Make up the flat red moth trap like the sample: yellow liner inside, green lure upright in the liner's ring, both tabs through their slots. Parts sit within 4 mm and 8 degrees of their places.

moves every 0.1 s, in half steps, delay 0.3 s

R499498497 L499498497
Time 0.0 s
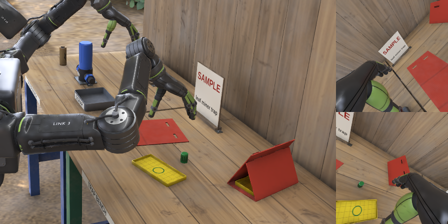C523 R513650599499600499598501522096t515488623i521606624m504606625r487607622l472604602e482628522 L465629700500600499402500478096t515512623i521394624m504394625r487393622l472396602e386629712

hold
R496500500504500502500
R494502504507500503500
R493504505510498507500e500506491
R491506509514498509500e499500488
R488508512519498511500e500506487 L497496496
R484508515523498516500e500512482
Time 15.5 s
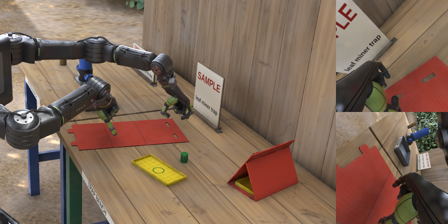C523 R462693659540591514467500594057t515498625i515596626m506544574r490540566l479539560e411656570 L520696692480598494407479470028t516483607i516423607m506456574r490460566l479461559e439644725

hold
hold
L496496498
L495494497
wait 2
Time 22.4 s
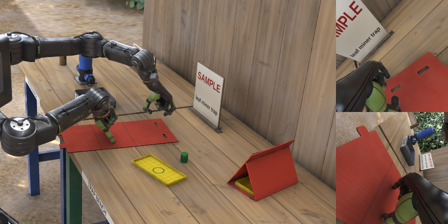C523 R462699656540591515466499594043t512509626i514590627m506544569r490540561l479540555e409660567 L503689687480598493408479467029t517483607i516422608m506456574r490460566l479461559e434642736

Ri501503499m500500502r500501502l500500501 L448446488498526504500e486474520
Rt503494500m500500503l500499502 L449456486498520504500e487480518
Rm500500503r500500503l500499503 L447466486500518504500
Rt503496500i502503500m500500503 L443472484500516504500
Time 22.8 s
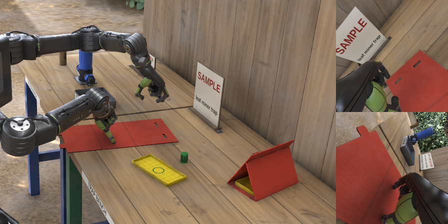C523 R462699656540591515466499594046t512507625i514590626m506544566r490540559l479540554e409661567 L495677685479598496405478479029t517483607i516422607m506456574r490460566l479461559e432637740

Rr500500502 L442476483501516503500
Rm500500502l501500501 L440480482501516503500
Rr500500502 L439488479499512502500
Rl500500501 L439494479499506502500
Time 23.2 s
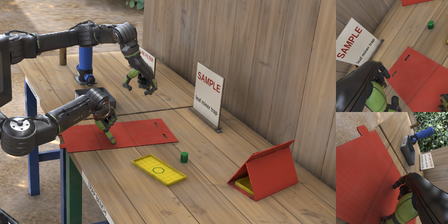C523 R462700656540591515466499594051t512502625i514591626m506544570r491541562l478540556e409660567 L484668683476597499403476494029t517483607i516422607m506456574r490460566l479461559e429634743

Rl500500501 L439502479
L440508478
L443512479
Rm500500501 L449514482e497494501
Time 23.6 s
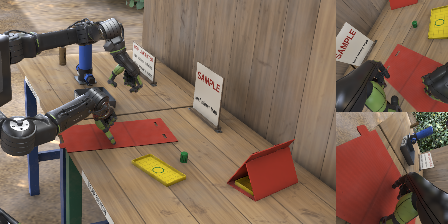C523 R462700656540591515466499594052t513501625i514592626m506544572r491541564l479539558e409661567 L470665678475597501403475504029t517483607i516422607m506456574r490460566l479461559e427634745

L459512484e498498504
L470510488e501500498
Le501500498
Ri501503500 L500498500
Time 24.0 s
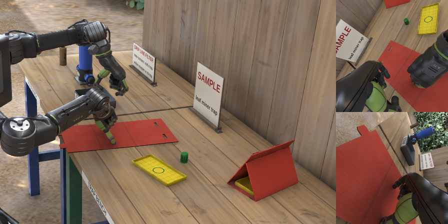C523 R462700656540591515466499594052t512501625i514592626m506544572r491541565l479539558e409661567 L459667675474597501403474504029t517483607i516422607m506456574r490460566l479461559e427634746

L519488507
L536484513
L556482518
L569484522
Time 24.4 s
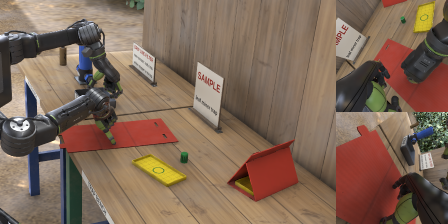C523 R462700656540591515466499594052t513501625i514592626m506544573r491541565l479539558e409661567 L454669673474597501403474504029t517483607i516422607m506456574r490460566l479461559e427634746

L573492524500498500500
L573500524501496498500
L569510522501492498500
L564516520500486496500
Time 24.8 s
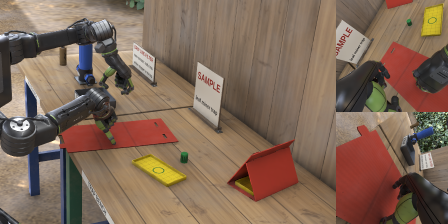C523 R462700656540591515466499594053t513500625i513592626m506544573r491541565l479539558e409661567 L466666677474596501404474504029t517483607i516422607m506456574r490460566l479461559e427633746

R498506499 L557518516500484496500
R496500498 L549516513500486496500
R496490498 L543508512502490496500
R498480499 L535496510501492498500
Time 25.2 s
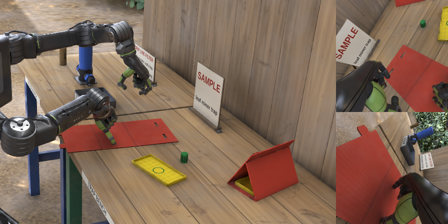C523 R462700656540591515466499594053t513500625i513592626m506544573r491541565l479539558e409661567 L479667682474596500404474499029t517483607i516422607m506456574r490460566l479461559e429635744

R498470499t501498500i501501500m500500501r500499501l500500501 L527478509
R496470498t500498500 L520468505
R496480498i500501500m500500501 L510476503
L501490498501500498500e501490498
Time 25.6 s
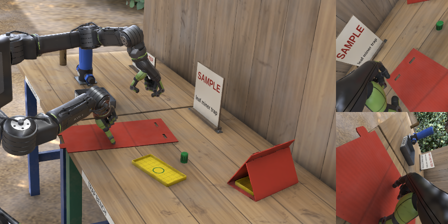C523 R462699656539591514466500594055t515499625i515595626m506544573r491541565l479539558e410659567 L491671685476597498404476490029t517483607i516422607m506456574r490460566l479461559e431636741

hold
hold
hold
hold
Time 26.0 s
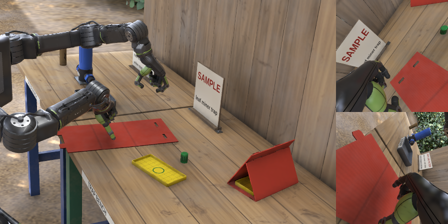C523 R462694656539591514466500594057t515497625i515596626m506544574r491540565l479539559e410657567 L494666686476597498404476489029t517483607i516422607m506456574r490460566l479461559e432633739

R496502498 L505514503500496500500
R497508496501500498500 L516534503501490498500
R499512497 L526552506499486497500
R499512497 L534562508499484497500
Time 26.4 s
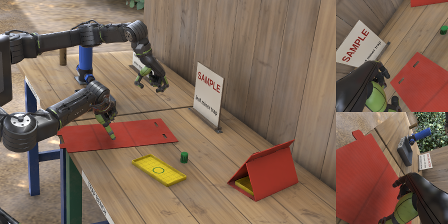C523 R462694656539591514466500594057t515497625i515596626m506544574r491540565l479539559e410657567 L494666686476597498403476489029t517483607i516422607m506456574r490460566l479461559e432633739

R496510498 L536568508501484498500
R496510498 L536570508502482496500
R496508498 L532568507500484496500
R498508499 L528566507500486496500
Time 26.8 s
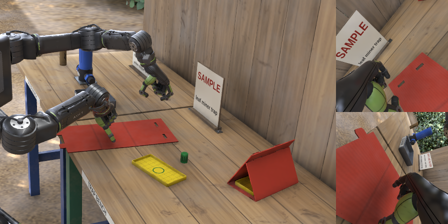C523 R462697656540591514466500594057t515497625i515596626m506544574r491540565l479539559e409659567 L500677687478597495405477480029t517483607i516422607m506456574r490460566l479461559e433637738

R498508499 L514560502501490498500e506520487
R498508499 L503552499e503512493
R496508498 L495538497e501512498
R498510499 L495530497e497516501
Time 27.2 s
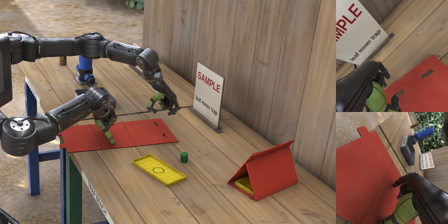C523 R462699655540591514466500594057t515497625i515596626m506544574r491540565l479539559e409660567 L508692689480598493407479469029t517483607i516422607m506456574r490460566l479461559e435644734

L496518500
Ri502500500
Rt502501500 L496502498500498500500
hold
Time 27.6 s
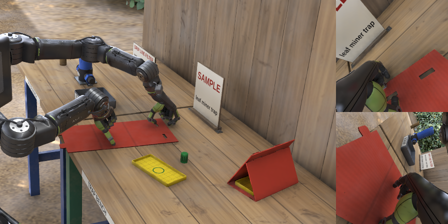C523 R461700656540590515466500594058t514497625i514596626m506544574r491540565l479539559e409661567 L508702689480598493408479467029t517483607i516422607m506456574r490460566l479461559e435647733

Rt502502500i502501500 Li500500501
R499510497
Rt503502500i503501500 L492502498
R499512497 L487500498i500499502
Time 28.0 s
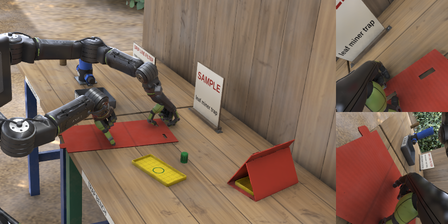C523 R462700656540590515466500594058t514497624i514596625m506544574r491540565l479539559e409661567 L508702689482598493408480466028t516483607i516423607m506456574r490460566l479461559e435647734

Rt503502500i503500500 L485500499
L486500498
L488500497
Rt503503501 L491498496
L493494497i500502500
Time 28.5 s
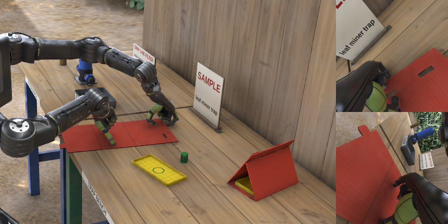C523 R462700655540590515466500594058t514497624i515596625m506544574r491540565l479539559e409661567 L507702689482598493408480466029t516483607i516422608m506456574r490460566l479461559e434647735

L495486497i500503500
Rt503503501i502499501 L495476497i500504499
L493468497i500505499
L493466497
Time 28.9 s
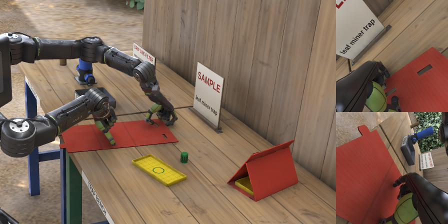C523 R462700656540590515466500594058t514497624i515596625m506544574r491540565l479539559e409661567 L506702689482598493408480466030t516483607i516420609m506456574r490460566l479461559e434647735

L491468496i500505499
L493480497i500506498
Rt504503501 L495490497
Li501506498
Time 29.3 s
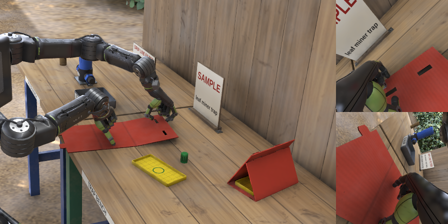C523 R462700656540590515466500594058t515497624i515596625m506544574r491540565l479539559e409661567 L505697688481598493408480466030t516483607i516420609m506456574r490460566l479461559e434645735

Li501506499
L495494497
L491482496i500506499
Ri502498501 L487468494i500507499
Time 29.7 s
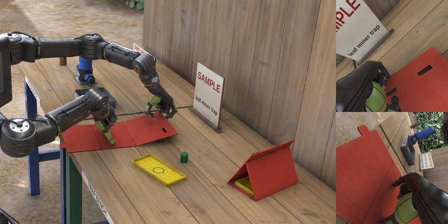C523 R462700656540590515466500594058t515497624i515596625m506544574r491540565l479539559e409661567 L505694688481598493408480466029t516483607i516421608m506456574r490460566l479461559e434644736

L480456490
L474448490i501507498
Rt504504500 L469446490499508502500
Re500506504 L463448489499518502500e490476515
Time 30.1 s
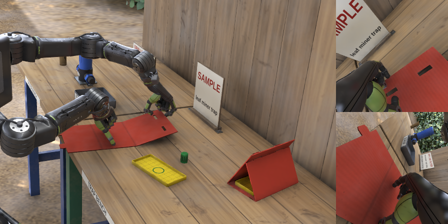C523 R462700656540590515466500594058t515497625i515596625m506544574r491540565l479539559e409661567 L504692688481598493408480466029t516483607i516422608m506456574r490460566l479461559e434643736

L459448489500524504500
Ri502498500 L459454489500524504500
L470474492501516503500i500505500
Rt504504501 L485490495i500504501
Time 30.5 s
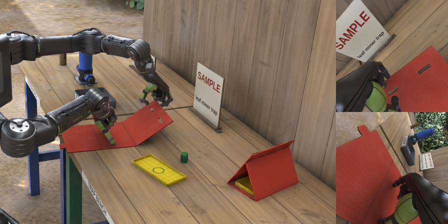C523 R462700656540590515466499594058t515497624i515596626m506544574r491540565l479539559e409661567 L499681687481598493406480471028t516483607i516423607m506456574r490460566l479461559e432639738

Li500503501
Li500502501
Ri501497501 L491498496499502502500
Rt504504501 L473486491500508504500
